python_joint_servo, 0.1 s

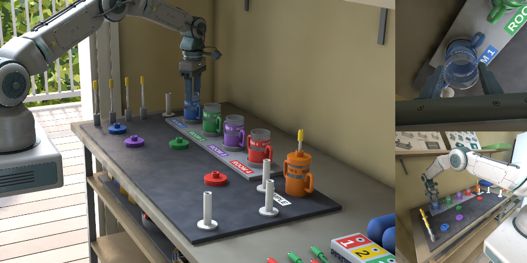R joints -26 61 -7 52 7 67 69, 694 265 114, 0 0 -100, -76 -65 0, 52. Torso joints 539. Base. Camera -118 -1502 656, 40 86 -33, 91 -42 0
arm.servo_j([-0.449, 1.066, -0.130, 0.913, 0.125, 1.169, 1.204])
arm.gripper.move(0.052)
torso.move(0.539)
base.move(0.000, 0.000, 0.000)

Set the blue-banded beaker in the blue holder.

arm.servo_j([-0.449, 1.062, -0.129, 0.921, 0.127, 1.161, 1.202])
arm.gripper.move(0.050)
